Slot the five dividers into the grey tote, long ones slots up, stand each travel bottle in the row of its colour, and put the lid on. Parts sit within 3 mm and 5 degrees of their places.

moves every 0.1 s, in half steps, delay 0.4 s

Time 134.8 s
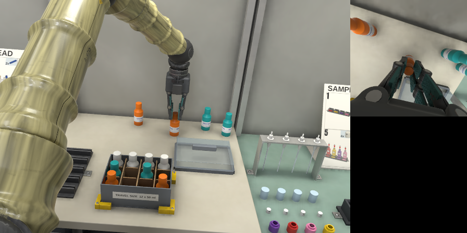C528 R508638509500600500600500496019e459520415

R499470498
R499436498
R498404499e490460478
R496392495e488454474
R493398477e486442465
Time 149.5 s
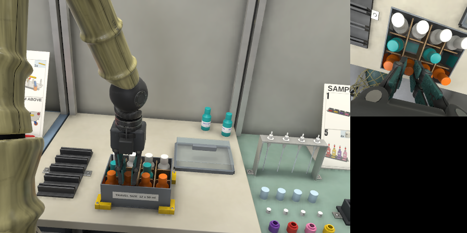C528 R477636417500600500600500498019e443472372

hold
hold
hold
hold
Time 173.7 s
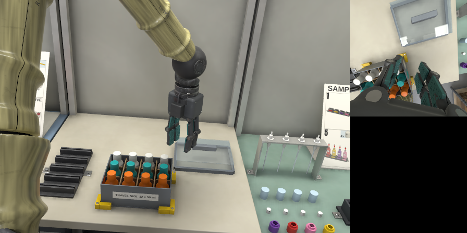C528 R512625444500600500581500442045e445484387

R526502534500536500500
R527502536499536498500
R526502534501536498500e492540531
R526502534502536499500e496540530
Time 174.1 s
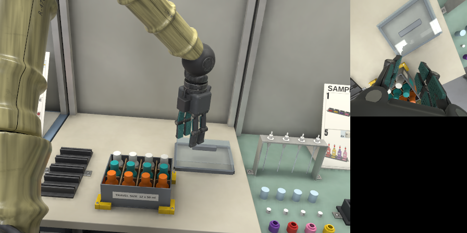C528 R518625451499600500564500423045e444491395

R524502535502538499500
R526502534500536500500
R523502531500532500500
R520500527502530499500
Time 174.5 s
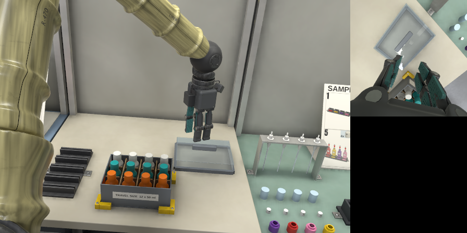C528 R524626460500600499537499407045e443500402

R514498521502524499500
R510500514502516499500
R506506507500508500500
R502510501
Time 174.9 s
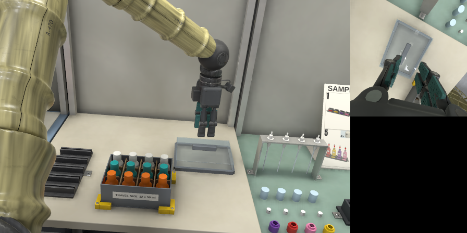C528 R530627467500600499510499400045e444508408

hold
hold
hold
hold
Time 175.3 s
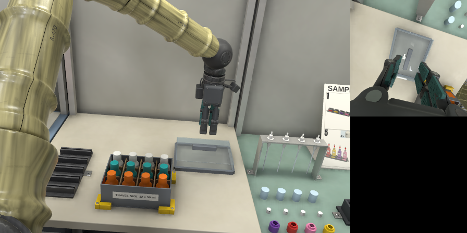C528 R533627471500600500496500400045e445512411

hold
hold
hold
R498516499
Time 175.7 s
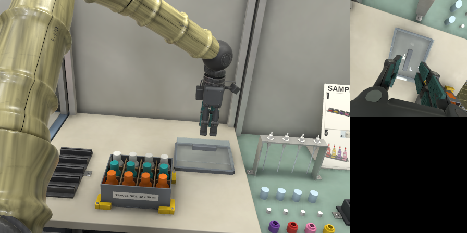C528 R533628471500600499496499400045e446513411

R498536501e501520512
R499548502502500499500e502526516
R499548504
R498546501
R498542501
R498534501
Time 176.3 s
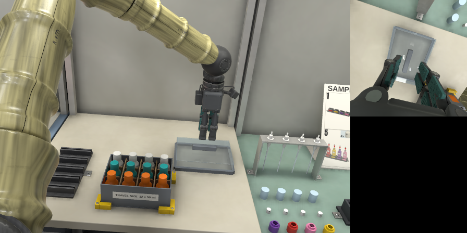C528 R533634471500600500497500400045e446515412

R500522500
R499510498
hold
hold
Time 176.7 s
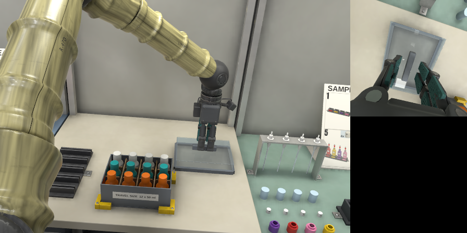C528 R533644471500600500496500400045e448520415

R498498501500500500460
R500498500500500500460
R500500500500500500460
hold
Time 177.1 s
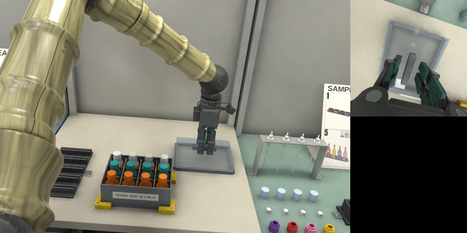C528 R533646471500600500496500400045e449521416

hold
hold
R498470499
R498438499e485472484
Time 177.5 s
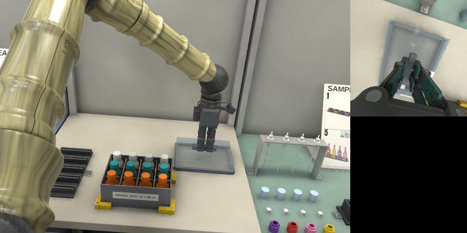C528 R533646472500600500496500400016e449521416

R499410498e481462478
R496396495e480454473
R486398487e472448467
R469412473e460448463
R447446455e445452460
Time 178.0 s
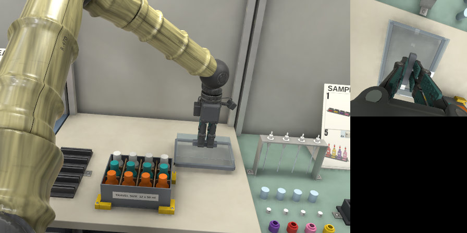C528 R533640472500600500497500400016e447518414

R427480435e432460459
R419496429e425464457
R417498428e427466454
R417500428e429470454
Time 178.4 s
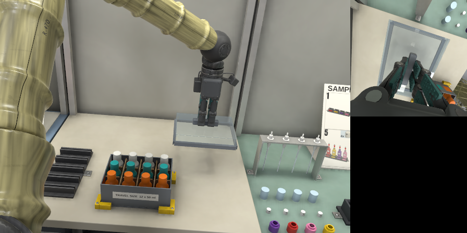C528 R530619469500600501496501400016e441507407

R419498428e432472451
R417498428e431474447
R419500429e433478446
R426500436498498501500e438484449
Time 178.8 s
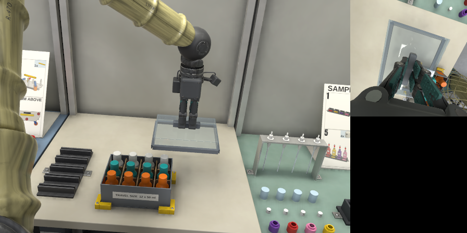C528 R513617454501600501497501400016e425498397

R434500444e447486453
R450502456
R466506468e490482472
R483510484e514480484
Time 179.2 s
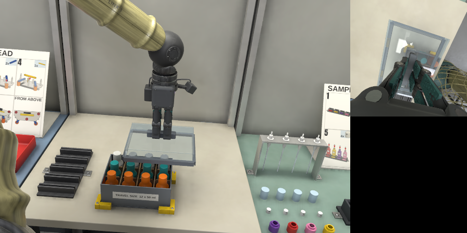C528 R495617438501600501497501400016e409492385

R495510495e526484495
hold
R498502501
hold
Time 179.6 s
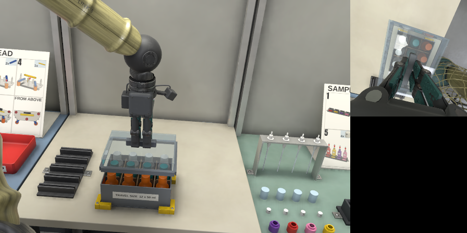C528 R483617428501600500497500400016e401488376

hold
hold
hold
hold
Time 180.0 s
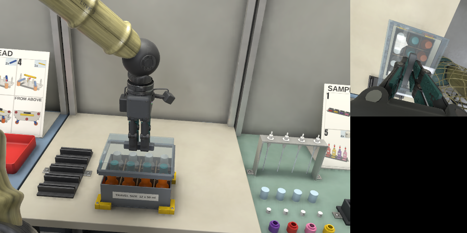C528 R483619428500600500497500400016e404486375

R502518499
R504538499499500502500
R502542499
R500532500
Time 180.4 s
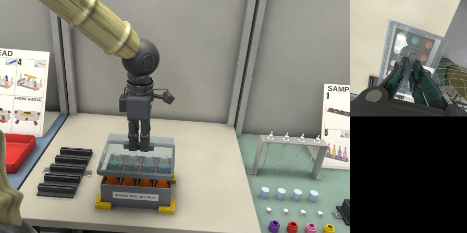C528 R483619428500600500497500400016e404486375

R498524499
R498518499
hold
hold
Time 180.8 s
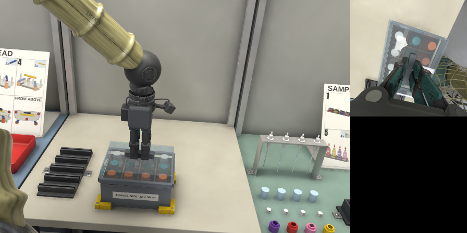C528 R483627428499600499497499400016e407488380

hold
R499504498500500500524
hold
R500500500
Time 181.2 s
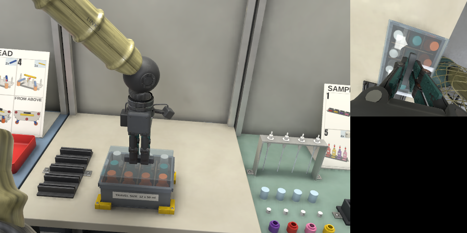C528 R483629428500600499497499400016e409489382

hold
hold
hold
R500474500e490494486
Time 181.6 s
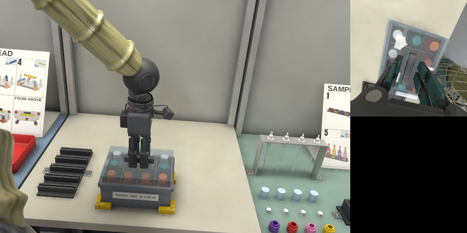C528 R483630428500600499497499400040e408489382

R499444498e479484471
R497420488e472474452
R493408477500500500540e468468438
R491412461501500502540e484452423
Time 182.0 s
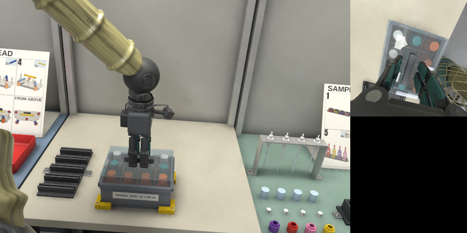C528 R483629428500600499497499400040e409489382

R488422451499500502540e515432408
R491442455498500501540e530436416
R495462468500500500531e528454438
R494482487e516476468
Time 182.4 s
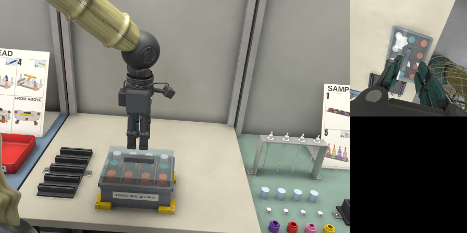C528 R483614426500600500497500400041e403484371

Re506494492
hold
hold
hold
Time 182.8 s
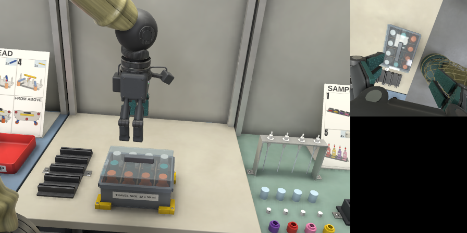C528 R481600417499600500498500400111e407471354

hold
hold
hold
hold
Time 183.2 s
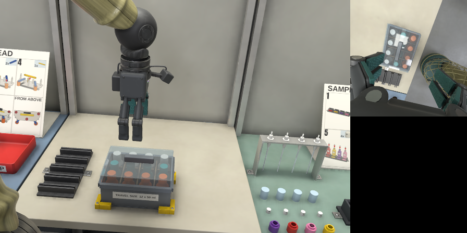C528 R480600416499600500498500400112e408470353

hold
hold
hold
hold
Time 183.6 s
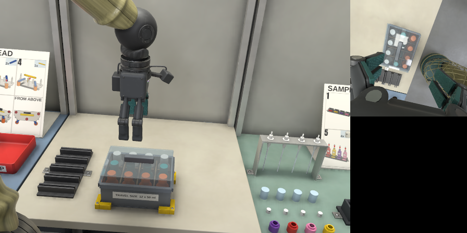C528 R480600416499600500498500400112e408470353

hold
hold
hold
hold
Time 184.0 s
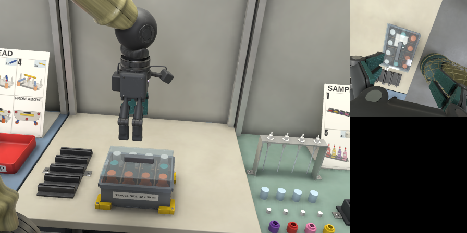C528 R480600416499600500498500400112e408470353

done
